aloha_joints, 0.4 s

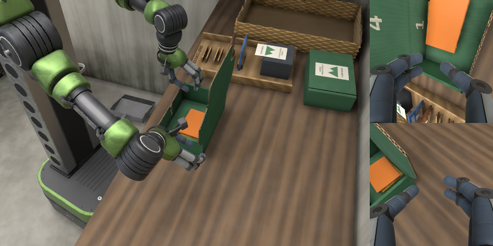R joints 8 34 39 50 -101 2, 654 -128 968, 37 61 -70, 86 -51 1, 39, tips 0 -29 145, 12 28 147, -12 28 146. L joints -19 -1 96 3 -101 30, 502 107 947, 54 9 -83, -82 -15 -55, 27, tips 0 23 146, 12 -22 147, -12 -21 146. Torso joints 813. Base. Camera 933 -601 1687, -36 56 -74, 84 54 0
[-0.334, -0.015, 1.677, 0.060, -1.756, 0.520, 0.22, 0.000, 0.023, 0.146, 0.012, -0.022, 0.147, -0.012, -0.021, 0.146, 0.144, 0.587, 0.681, 0.872, -1.769, 0.028, 0.31, 0.000, -0.029, 0.145, 0.012, 0.028, 0.147, -0.012, 0.028, 0.146, 0.813, 0.000, 0.000, 0.000]

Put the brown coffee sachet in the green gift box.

[-0.067, -0.130, 1.822, 0.022, -1.779, 0.261, 0.21, 0.000, 0.023, 0.146, 0.012, -0.022, 0.147, -0.012, -0.021, 0.146, 0.144, 0.589, 0.677, 0.871, -1.767, 0.028, 0.32, 0.000, -0.029, 0.145, 0.012, 0.028, 0.147, -0.012, 0.028, 0.146, 0.813, 0.000, 0.000, 0.000]
